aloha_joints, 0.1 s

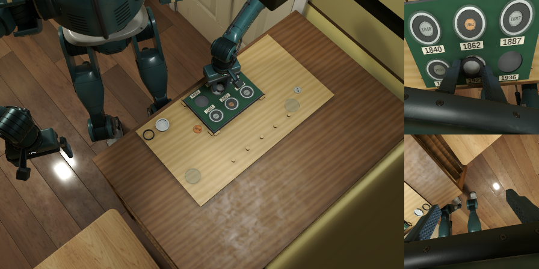R joints 105 40 -87 84 -79 104 -135, 509 -219 1095, 0 0 -100, 0 -100 0, 110. L joints 37 83 -54 133 74 -82 54, 301 325 867, 1 1 -100, 9 -100 -1, 37. Torso joints 383. Base. Camera 981 52 2141, -38 12 -92, 27 96 1
[0.653, 1.455, -0.948, 2.324, 1.291, -1.425, 0.950, 0.34, 1.841, 0.694, -1.518, 1.459, -1.385, 1.815, -2.348, 1.00, 0.383, 0.000, 0.000, 0.000]

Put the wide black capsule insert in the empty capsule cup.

[0.631, 1.449, -0.965, 2.349, 1.259, -1.409, 0.983, 0.29, 1.841, 0.694, -1.518, 1.459, -1.386, 1.815, -2.348, 1.00, 0.383, 0.000, 0.000, 0.000]
